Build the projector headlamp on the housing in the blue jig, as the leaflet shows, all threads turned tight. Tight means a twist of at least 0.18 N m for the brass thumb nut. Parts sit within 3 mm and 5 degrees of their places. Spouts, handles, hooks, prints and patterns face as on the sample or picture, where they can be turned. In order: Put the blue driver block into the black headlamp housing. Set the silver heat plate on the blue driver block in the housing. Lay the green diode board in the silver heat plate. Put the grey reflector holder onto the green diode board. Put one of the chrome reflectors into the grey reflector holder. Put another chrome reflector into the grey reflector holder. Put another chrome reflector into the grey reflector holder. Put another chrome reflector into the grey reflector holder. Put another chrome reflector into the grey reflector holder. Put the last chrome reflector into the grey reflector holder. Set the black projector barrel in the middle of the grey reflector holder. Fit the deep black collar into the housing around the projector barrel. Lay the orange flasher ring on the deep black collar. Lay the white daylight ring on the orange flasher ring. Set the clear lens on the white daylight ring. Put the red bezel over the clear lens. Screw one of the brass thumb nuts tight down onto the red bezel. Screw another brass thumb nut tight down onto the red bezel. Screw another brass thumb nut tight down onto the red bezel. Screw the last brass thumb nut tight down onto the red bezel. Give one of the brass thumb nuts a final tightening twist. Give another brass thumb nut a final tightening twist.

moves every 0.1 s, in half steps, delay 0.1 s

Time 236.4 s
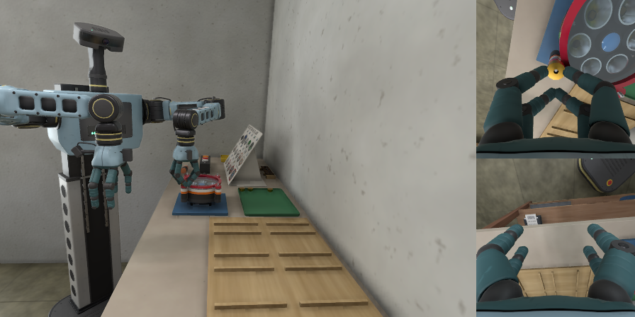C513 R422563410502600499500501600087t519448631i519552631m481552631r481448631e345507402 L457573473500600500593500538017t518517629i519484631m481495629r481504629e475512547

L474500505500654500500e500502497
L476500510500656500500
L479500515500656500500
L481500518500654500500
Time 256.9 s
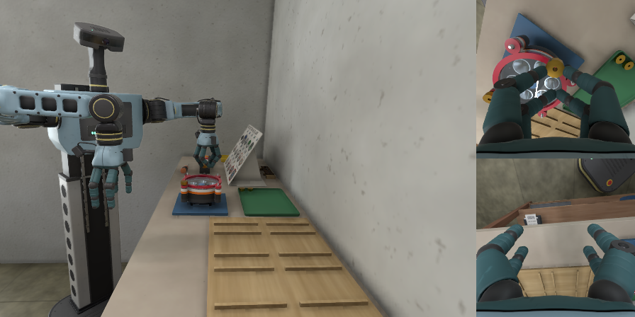C513 R422563410501600499500501600087t519448631i519552631m481552631r481448631e345507402 L467566508502600500576499565018t518516630i519482630m481495626r481507626e470513584

L407508473499476504500
L442506484
hold
L487500498
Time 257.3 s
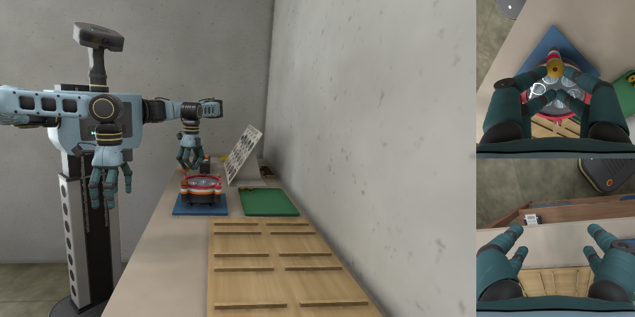C513 R422563410501600499500501600087t519448631i519552631m481552631r481448631e345507402 L457568504500600500569499572018t518516630i519482630m481495626r481507626e472513580

hold
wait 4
L499500501
Li500519493
hold
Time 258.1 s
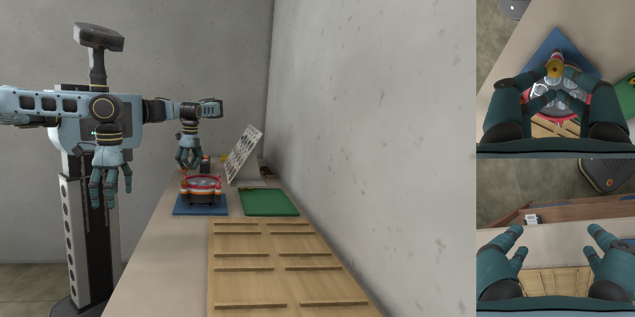C513 R422563410501600499500501600087t519448631i519552631m481552631r481448631e345507402 L456568504500600500569500573018t518516630i519482630m481495626r481507626e472513579

L499500501
hold
hold
L500502500
L503504500
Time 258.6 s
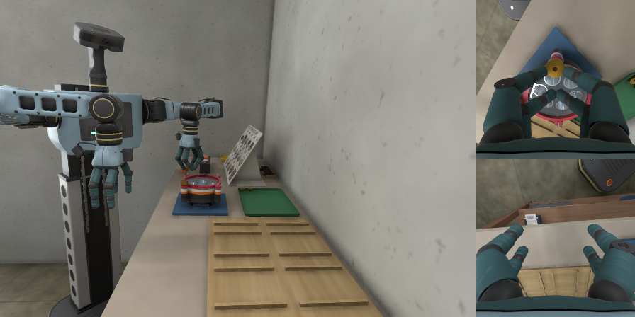C513 R422563410501600499500501600087t519448631i519552631m481552631r481448631e345507402 L456568504500600500569500573018t518516630i519482631m481495626r481507626e472513579

hold
L500506500
L499510501500500497500e500494494
L497514500
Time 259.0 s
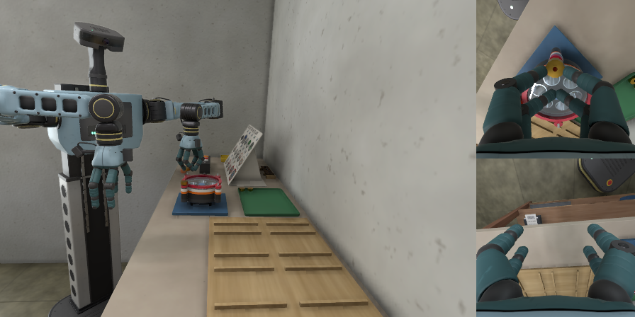C513 R422563410501600499500501600087t519448631i519552631m481552631r481448631e345507402 L456569504500600500569500573018t518516630i519482631m481495626r481507626e472513579

L497516500
L497514500500506500500
L494512497500536500500
L489508494500574500500
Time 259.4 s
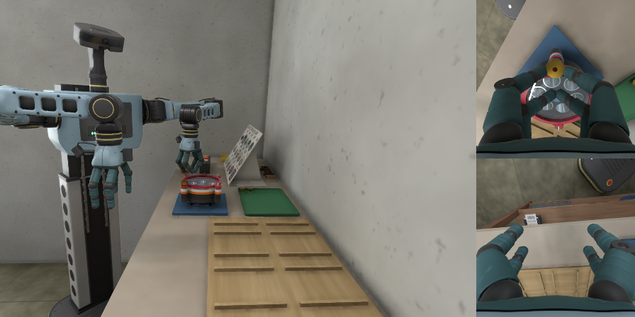C513 R422563410502600499500501600087t519448631i519552631m481552631r481448631e345507402 L456571504500600500572500569018t518516630i519482631m481495626r481507626e472513578

L482508493500612500500
L476506493500636500500t500490497i501520492
L473506495500652500500e504500487
L473506501500658500500e503500492
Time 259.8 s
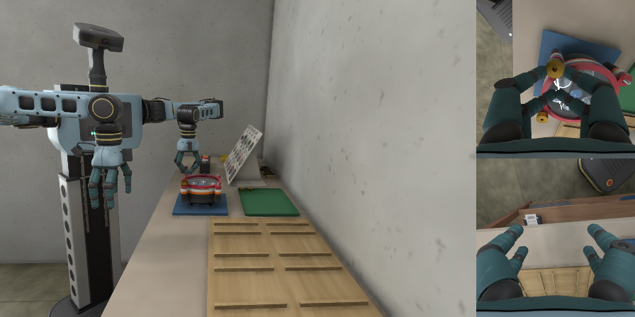C513 R422563410501600499500501600087t519448631i519552631m481552631r481448631e345507402 L453572502500600500599500510018t518517630i519483630m481495626r481507626e473513576

L472502508500660500500e501498501
L472498514500660500500e499500501
L476498518500662500500e498504513
L481498521500662500500e496504515
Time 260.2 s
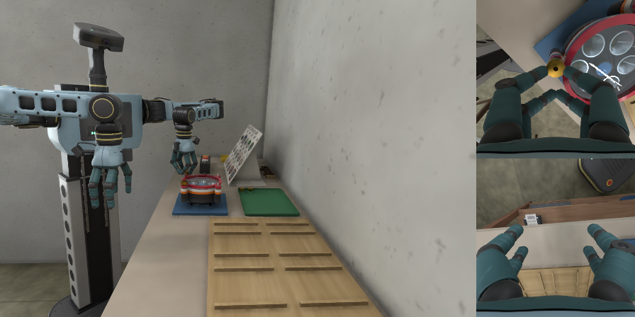C513 R422563410502600499500501600087t519448631i519552631m481552631r481448631e345507402 L449572504500600500579500439018t518517630i519483630m481495626r481507626e473513576

L487498524500660500500e494504523
L494498525500660500500e491504522
L500498525500660500500e490504527
L505498526500662500500e488502531
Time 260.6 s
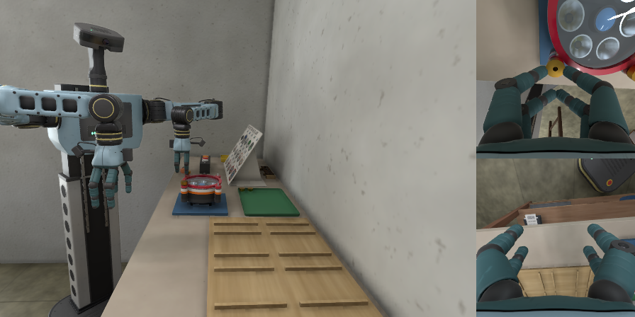C513 R422563410502600499500501600087t519448631i519552631m481552631r481448631e345507402 L447572508500600500492500400018t518516630i519482631m481495626r481507626e471514580

L511498523500662500500
L517498520500662500500
L521498516500660500500
L524498510500660500500
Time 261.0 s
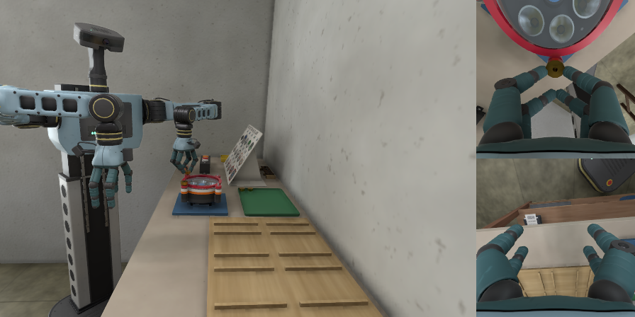C513 R422563410501600499500501600087t519448631i519552631m481552631r481448631e345507402 L449572512499600500418500442018t518517630i519482631m481495626r481507626e469515585

L525498506499660499500
L527498499499662499500
L526498492500662500500e500494500
L523498486500662500500
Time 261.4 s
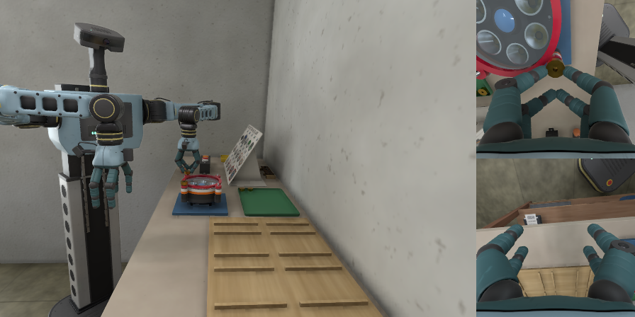C513 R422563410501600499500501600087t519448631i519552631m481552631r481448631e345507402 L454572513500600500404499526018t518517631i519482631m481495626r481507626e468516587

L520498481500660500500
L516498479500658500500
L512498478500648500500
L505498479500630500500
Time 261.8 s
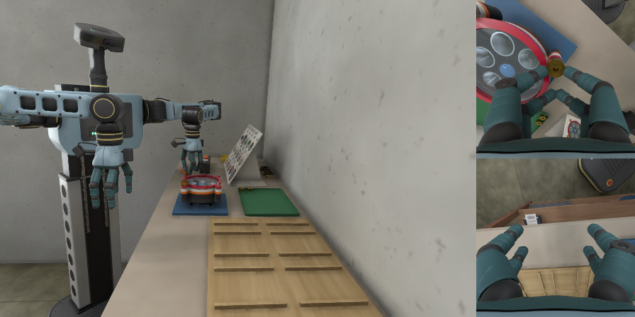C513 R422563410501600499500501600087t519448631i519552631m481552631r481448631e345507402 L457572510500600500448499586018t518517631i519483630m481495626r481507626e469515586

L502498484500592500500
hold
L497498497
hold
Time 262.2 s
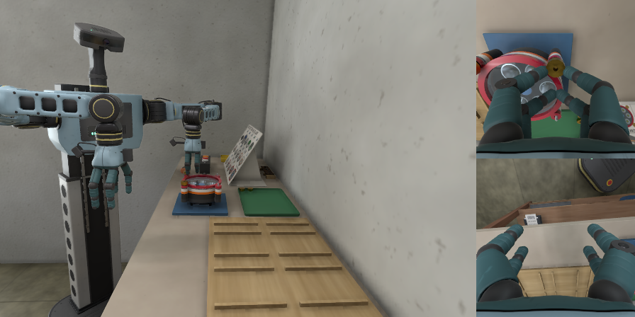C513 R422563410501600499500501600087t519448631i519552631m481552631r481448631e345507402 L458572508500600501494499600018t518517631i519483630m481495626r481507626e470515583

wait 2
Lt500491497i501514494m500504498r500495498
Lt500497499i500505498m500501499r500498499
Lt500501500i500499500m500499500r500501500
Lt500503500i500497500m500497500r500503500
Lt500505500i500496500m500495500r500505500
Lt500508500i500493500m500487503r500512503
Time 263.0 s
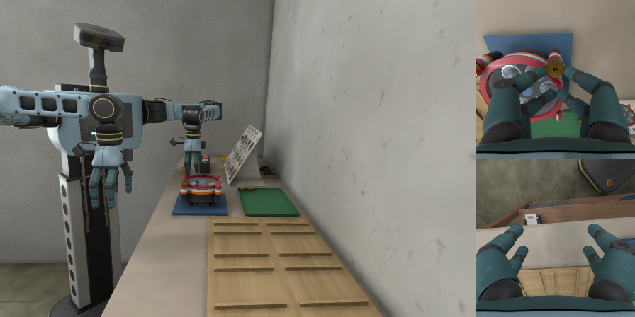C513 R422563410501600499500501600087t519448631i519552631m481552631r481448631e345507402 L458572508500600500496500600022t518519631i519480631m481493626r481509627e470515583

Lt500506500i500493500m500486504r500513503
Lt500503500i500497500m500487503r500512503
L499498501499494499500m500491502r500508502
L496498507499464499500
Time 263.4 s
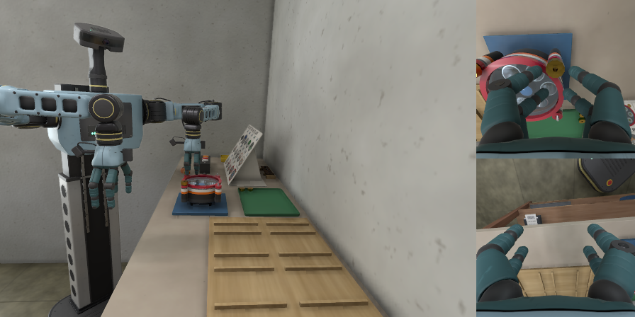C513 R422563410501600499500501600087t519448631i519552631m481552631r481448631e345507402 L458572508500600501496499600036t518526631i519474631m481480630r481520629e470515583

L494498514500428500500m500497501e494494508
L490500518500392500500m500498501
L487500521500366500500
L481500521500352500500
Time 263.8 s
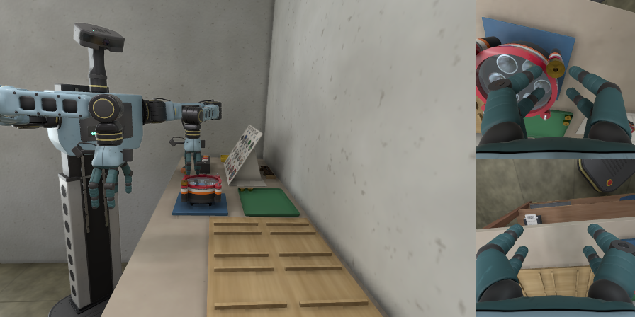C513 R422563410501600499500501600087t519448631i519552631m481552631r481448631e345507402 L457572509500600500466500594035t518526631i519474631m481475631r481525631e470515585

L479498518500346500500
L474498514500344500500
L473498507500344500500e500494500
L472500502500344500500
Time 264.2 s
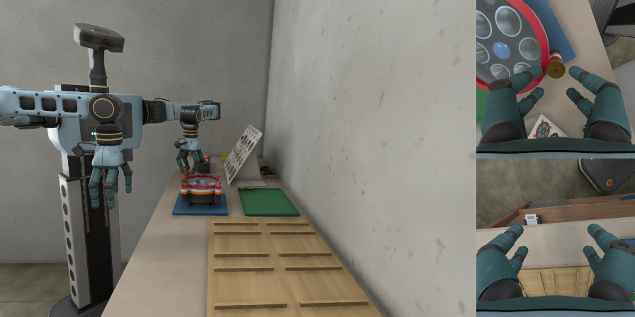C513 R422563410501600499500501600087t519448631i519552631m481552631r481448631e345507402 L454572512500600500408500539035t518526631i519474631m481474631r481525631e468516587

L473500495500344500500
L475500491500342500500
L476498487500342500500
L480498483499342499500
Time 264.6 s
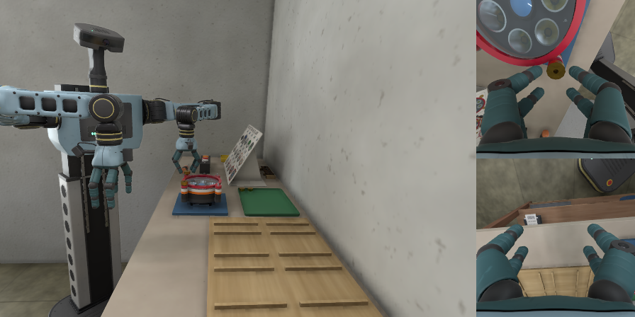C513 R422563410501600499500501600087t519448631i519552631m481552631r481448631e345507402 L450572511499600500415500447035t518526631i519474631m481474631r481525631e470515585

L485500479499344499500e513494473
L489500477499342499500e512492469
L493500476499342501500e510490470
L499500476499342501500
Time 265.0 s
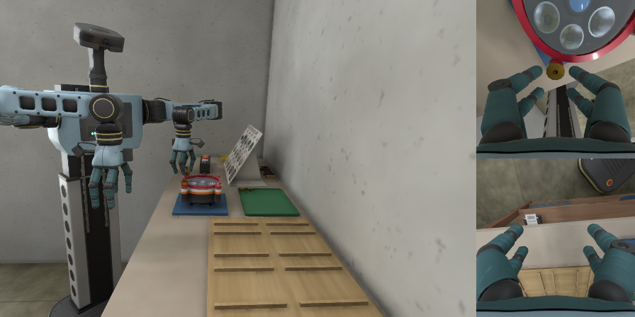C513 R422563410501600499500501600087t519448631i519552631m481552631r481448631e345507402 L448572508500600500485500401035t518526631i519474631m481474631r481525631e471514580

L506498477499344501500
L510498479500344500500
L514498483500344500500
L517500486500342500500e503496486
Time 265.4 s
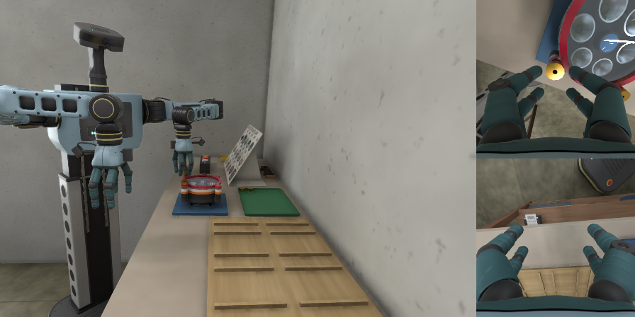C513 R422563410501600499500501600087t519448631i519552631m481552631r481448631e345507402 L449572504500600500565500424035t518526631i519474631m481474631r481525631e473514577

L520500492500344500500e501494496
L521500496499354499500
L518498499499372499500t500495500i500505500m500506500r500495500
L513500502500412500500t500489500i500511500m500512500r500489500
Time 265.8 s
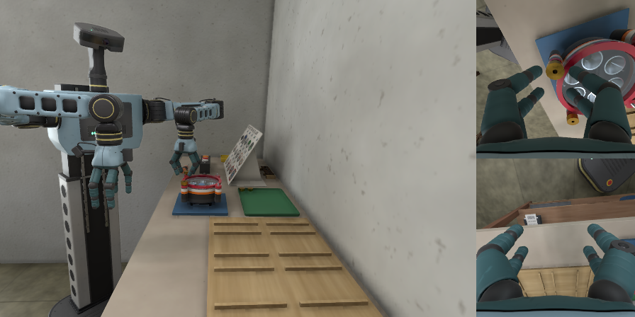C513 R422563410502600499500501600087t519448631i519552631m481552631r481448631e345507402 L452572503500600500599500488035t518526631i519474631m481474631r481525631e473513577

L507498502500450500500t500489500i500511500
Lt500498500i500504500m500504499r500496500
Lt500496498i500509497m500507497r500493498
L497500500t500492496i500517493m500513494r500488494
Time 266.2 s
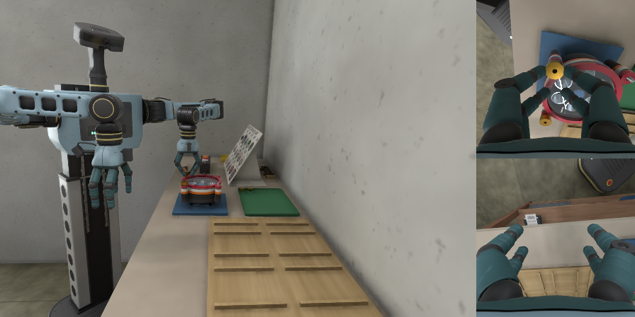C513 R422563410501600499500501600087t519448631i519552631m481552631r481448631e345507402 L454572503500600500596500527022t518518631i519480632m481484631r481516631e472513577

Lt500489495i500519492m500515493r500486493
Lt500487495i500521491m500514494r500487494
Li500520492m500508497r500492497
Lt500488496
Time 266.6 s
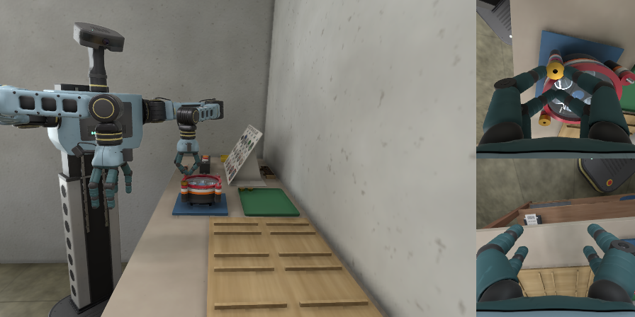C513 R422563410501600499500501600087t519448631i519552631m481552631r481448631e345507402 L454572503500600500596500527019t518517630i519482631m481495626r481506626e473513577

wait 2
L492498500500536500500
L486500500500574500500
L480500503500614500500
L477500505500636500500e500494497
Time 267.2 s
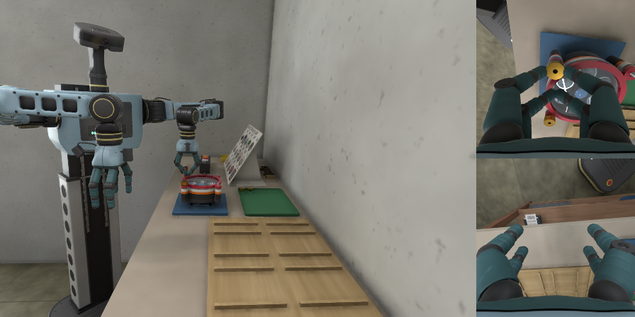C513 R422563410501600499500501600087t519448631i519552631m481552631r481448631e345507402 L453572503500600500600500505019t518517630i519482631m481494627r481506627e473514577

L476500510500648500500
L479498515500654500500
L483500520500656500500
L486500522501656499500
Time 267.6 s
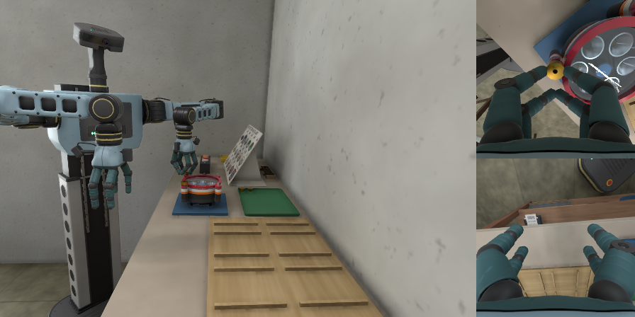C513 R422563410502600499500501600087t519448631i519552631m481552631r481448631e345507402 L450572504500600500580500440019t518517630i519482631m481494627r481506627e473513577

L490500524501656499500
L495498527500658500500
L501498527500658500500e490500530
L507500524500658500500
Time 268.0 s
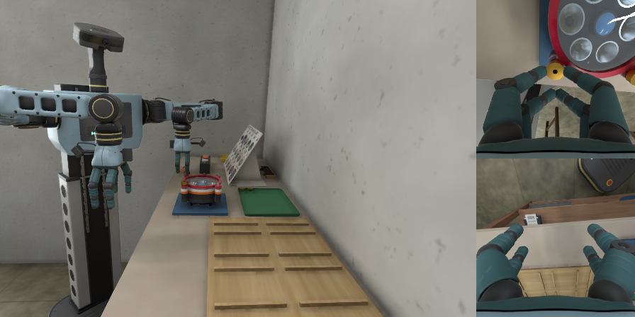C513 R422563410502600499500501600087t519448631i519552631m481552631r481448631e345507402 L448572507500600500507500400019t518517630i519482631m481494627r481506627e472515580

L511500523500656500500
L515500519500656500500
L520498514500658500500
L522498512500658500500
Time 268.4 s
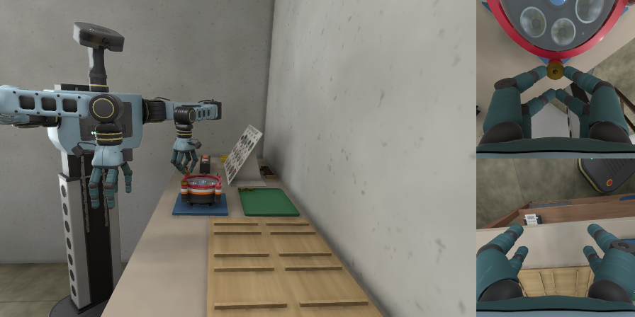C513 R422563410501600499500501600087t519448631i519552631m481552631r481448631e345507402 L449572511499600500429499429019t518517630i519482631m481494627r481506627e470515584

L524498505500658500500e494496508
L524500499500656500500
L524500493499656499500
L523498489499656499500
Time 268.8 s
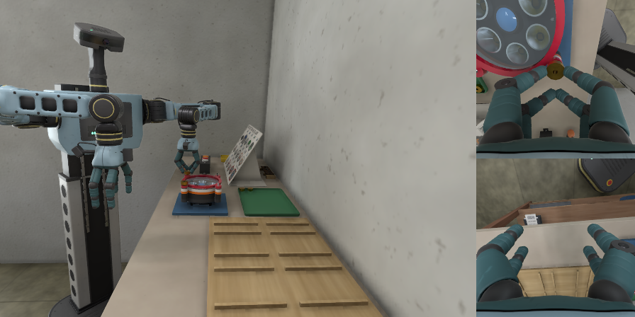C513 R422563410501600499500501600087t519448631i519552631m481552631r481448631e345507402 L453573512499600500402499518019t518517630i519482631m481494627r481506627e469515587

L519498485500658497500
L514498480501656499500
L510500479501646499500
L506500480500628500500t500491497i500515494m500506497r500494497e509496478
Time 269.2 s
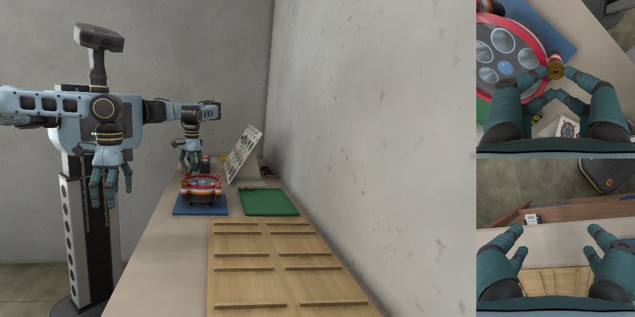C513 R422563410501600499500501600087t519448631i519552631m481552631r481448631e345507402 L456572511500600500441500581019t518517630i519482631m481494627r481506627e469516585

L502500484500588500500t500497499i500505498m500502499r500498499e507494485
Lt500501500i500499500m500499500r500501500
L499500496500520500500t500503500i500497500m500497500r500503500
Lt500504500i500495500m500495500r500505500
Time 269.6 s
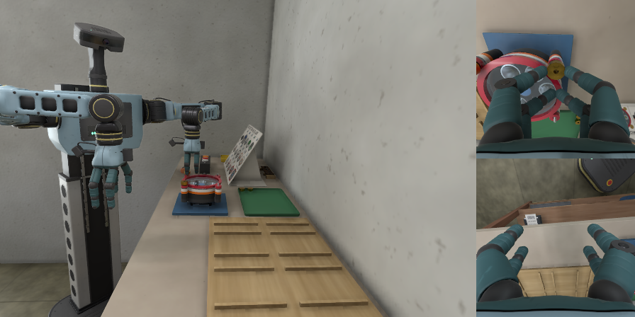C513 R422563410501600499500501600087t519448631i519552631m481552631r481448631e345507402 L457573508500600501493499600021t518519631i519482631m481494627r481507627e470515583

Lt500507500i500491500m500486502r500513502
L499498501t500507500i500495500m500485503r500514503
Lt500503500m500487503r500512503
Lm500492502r500508502
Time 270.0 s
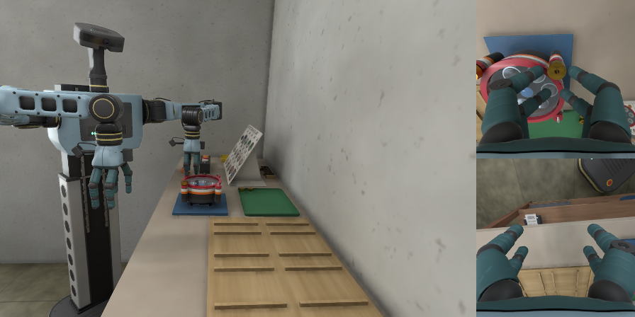C513 R422563410501600499500501600087t519448631i519552631m481552631r481448631e345507402 L457573508500600501496499600035t518526631i519475631m481483629r481517629e471515583

hold
hold
L497500506499464499500t500499500
L496500513499426499500m500499500
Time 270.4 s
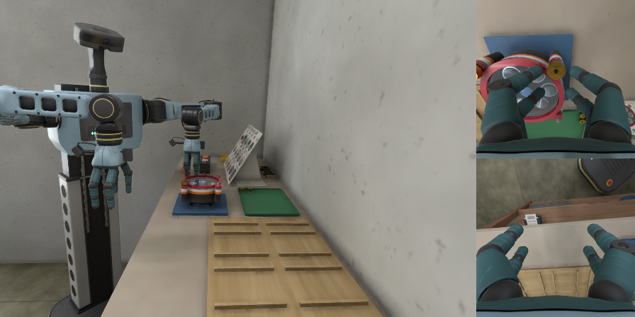C513 R422563410501600499500501600087t519448631i519552631m481552631r481448631e345507402 L457572508500600501496499600035t518526631i519475631m481476631r481524631e470515583

L493498518500388500500
L487498521500366500500
L483498520500352500500r500501500
L480500517500346500500e494496511
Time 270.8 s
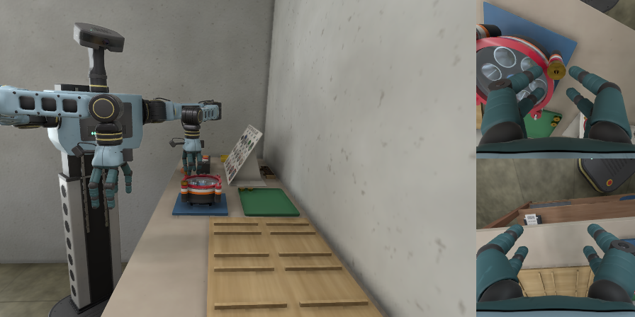C513 R422563410501600499500501600087t519448631i519552631m481552631r481448631e345507402 L457572510500600500449500586035t518525631i519475631m481475631r481525631e470516585

L476500512500344500500
L474498508500344500500
L473498504500344500500
L473498498499344499500
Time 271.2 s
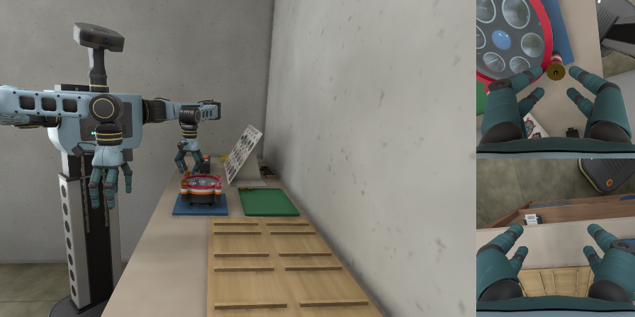C513 R422563410501600499500501600087t519448631i519552631m481552631r481448631e345507402 L453572512500600501400500508035t518525631i519475631m481475631r481525631e469515586

L476500493499342499500
L478500488499342501500e507494482
L480500483499342501500e510492476
L483498480499344501500e510490473
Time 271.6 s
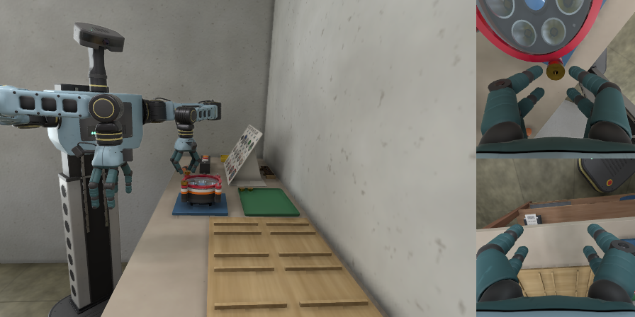C513 R422563410501600499500501600087t519448631i519552631m481552631r481448631e345507402 L449572511500600500429500430035t518525631i519475631m481475631r481525631e470515584

L490498479500344500500e512492472
L495498477500342500500e510494468
L499500476500342500500e510494470
L503500477500342500500
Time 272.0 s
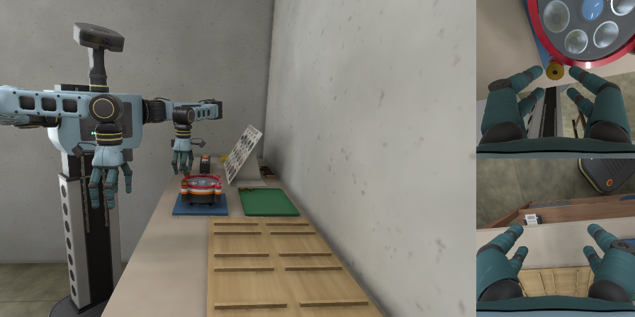C513 R422563410501600499500501600087t519448631i519552631m481552631r481448631e345507402 L448572507500600500506500400035t518525631i519475631m481475631r481525631e472514579

L509500480500344500500
L514498483500344500500
L517498486499344499500
L520498489499344499500e502496490
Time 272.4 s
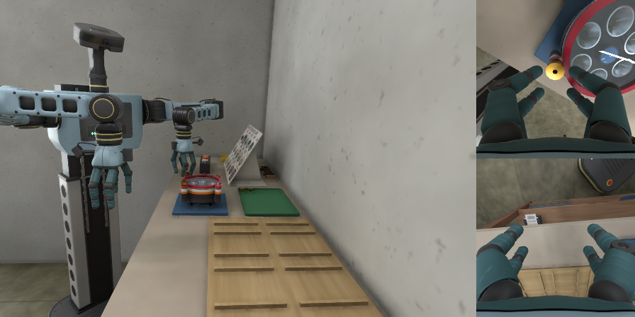C513 R422563410501600499500501600087t519448631i519552631m481552631r481448631e345507402 L450572504500600500580500440035t518525631i519475631m481475631r481525631e473514577

L520498495499354499500e500494497
L518498499500372500500t500495500i500505500m500505500r500495500
L513500502500412500500t500489500i500511500m500511500r500489500
L507500502500450500500t500489500i500511500m500511500r500489500
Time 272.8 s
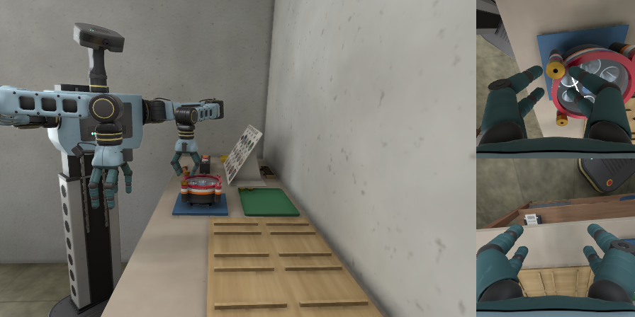C513 R422563410502600499500501600087t519448631i519552631m481552631r481448631e345507402 L453572503500600500599500512030t518523631i519477631m481477631r481524631e473513577

L501500501t500498499i500505499m500505499r500495499
Lt500495497i500510496m500509496r500492496
Lt500490496i500517493m500514494r500486494
Lt500489496i500518493m500514494r500486494
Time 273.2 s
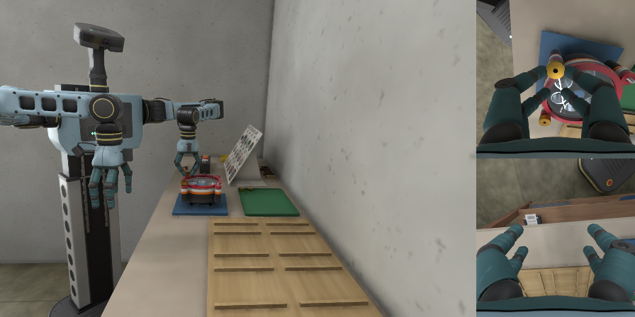C513 R422563410501600499500501600087t519448631i519552631m481552631r481448631e345507402 L454572503500600500596500526021t518518630i519482631m481485630r481515630e473513577

Lt500488496i500518493m500511496r500489496
Lt500488496i500519492
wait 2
L492498500500536500500
L486500500500574500500
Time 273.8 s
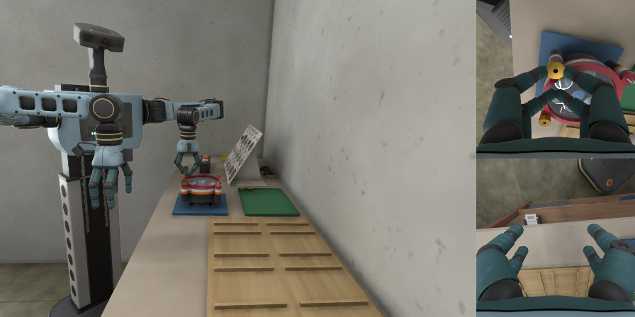C513 R422563410501600499500501600087t519448631i519552631m481552631r481448631e345507402 L454573503500600500596500527018t518517630i519483630m481494627r481506627e473513577

L480500503500612500500
L477500505500634500500
L476498510500648500500e500498503
L477498514500654500500e498494507
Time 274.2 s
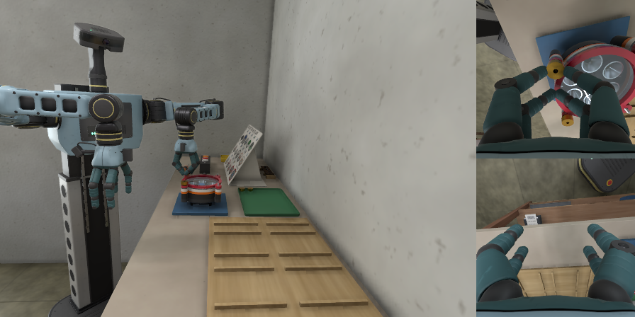C513 R422563410502600499500501600087t519448631i519552631m481552631r481448631e345507402 L451573503500600500595500468018t518517630i519482630m481494627r481506627e473514577

L481500518500656500500
L486500522500658500500
L491500525501658499500
L497500525500658500500
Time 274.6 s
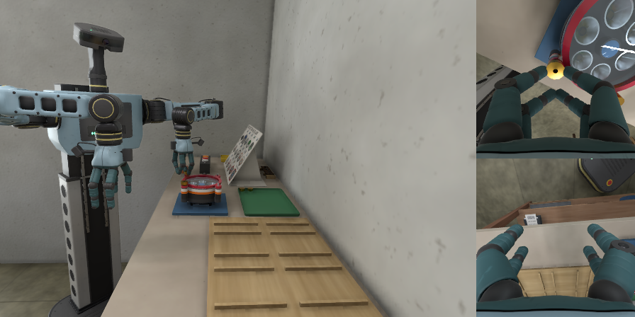C513 R422563410502600499500501600087t519448631i519552631m481552631r481448631e345507402 L448573506500600500538500408018t518517630i519482630m481494627r481506627e472514579

L502498525500656500500
L507498524500656500500e490502530
L512500521500656500500e490500527
L515500519500658500500e490500524
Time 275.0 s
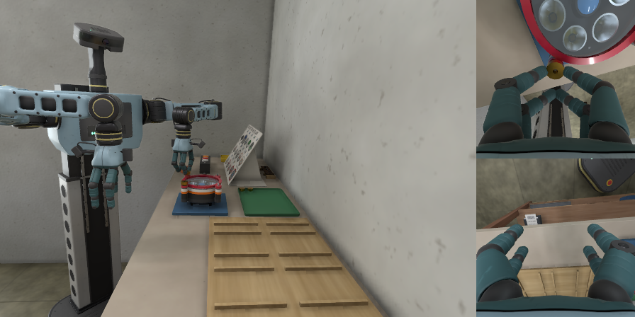C513 R422563410502600499500501600087t519448631i519552631m481552631r481448631e345507402 L448573510499600500455500411018t518517630i519482630m481494627r481506627e470515584

L520500514500658500500e491502522
L522498509500658500500e494504517
L524498505499658499500e494504511
L524498499499658499500e497502506
